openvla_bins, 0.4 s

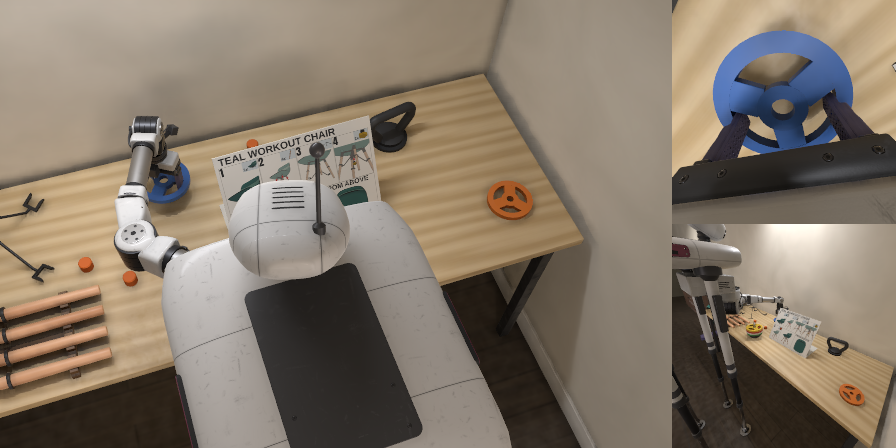R -476 -118 1965, -4 53 85, 97 21 -9, 88. Base. Camera 2395, 2 -54 -84

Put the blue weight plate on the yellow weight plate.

155 167 68 128 128 126 255 128 128 128
